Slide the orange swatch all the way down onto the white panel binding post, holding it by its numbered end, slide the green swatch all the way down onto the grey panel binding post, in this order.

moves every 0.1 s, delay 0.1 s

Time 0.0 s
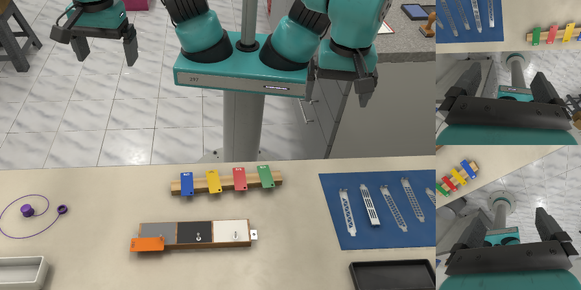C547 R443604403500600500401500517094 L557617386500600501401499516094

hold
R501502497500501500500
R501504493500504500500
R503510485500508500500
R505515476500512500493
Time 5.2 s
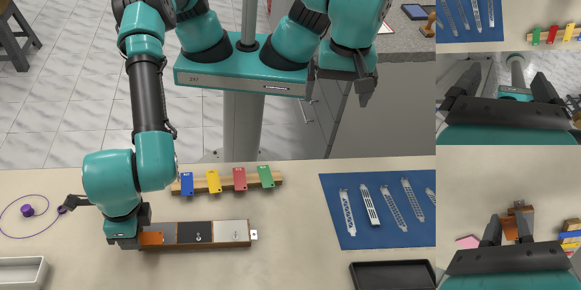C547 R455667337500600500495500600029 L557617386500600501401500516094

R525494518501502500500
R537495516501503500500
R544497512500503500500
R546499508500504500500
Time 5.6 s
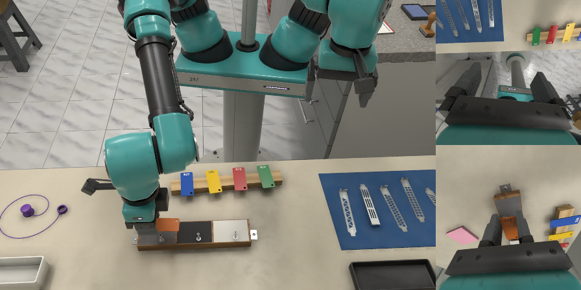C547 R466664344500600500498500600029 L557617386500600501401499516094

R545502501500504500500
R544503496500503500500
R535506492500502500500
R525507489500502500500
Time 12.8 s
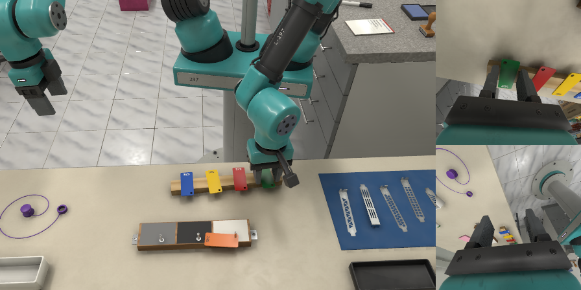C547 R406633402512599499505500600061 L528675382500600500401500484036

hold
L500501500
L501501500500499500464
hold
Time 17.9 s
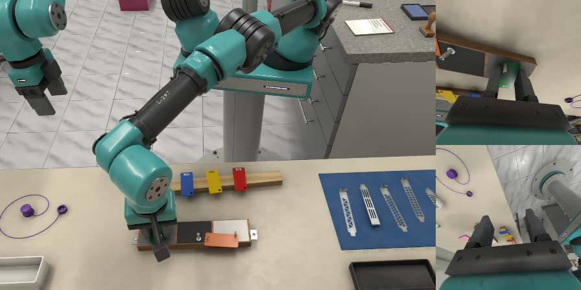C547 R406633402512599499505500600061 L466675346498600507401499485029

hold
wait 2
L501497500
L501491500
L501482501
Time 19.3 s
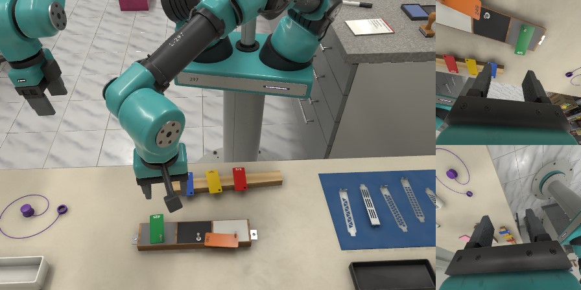C547 R406633402512599499505500600061 L473652357498600507401499485059

L505494507
L502498504
hold
hold
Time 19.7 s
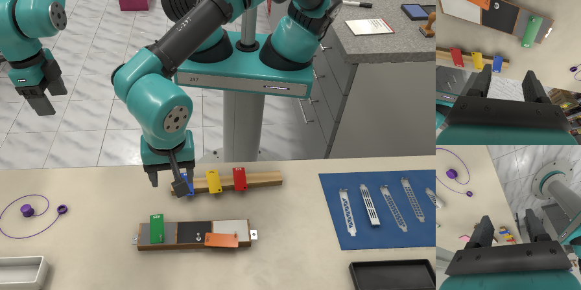C547 R406633402512599499505500600061 L476649361498600507401499485059

hold
hold
hold
hold
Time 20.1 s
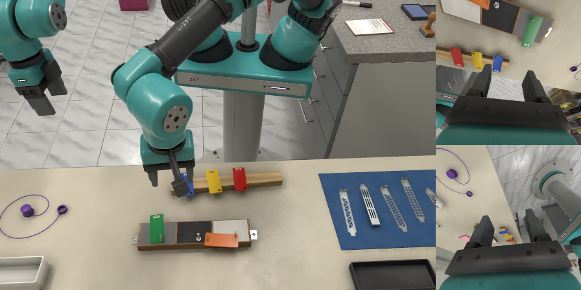C547 R406633402512599499505500600061 L476649361498600507401499485059

hold
hold
hold
hold
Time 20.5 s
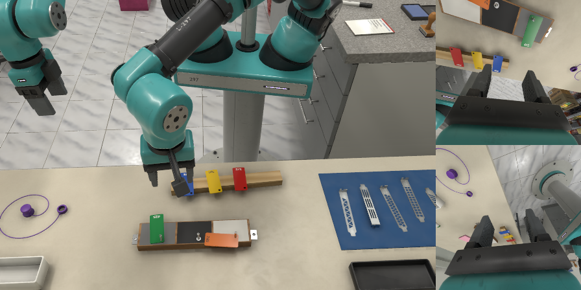C547 R406633402512599499505500600061 L476649361498600507401499485059

done
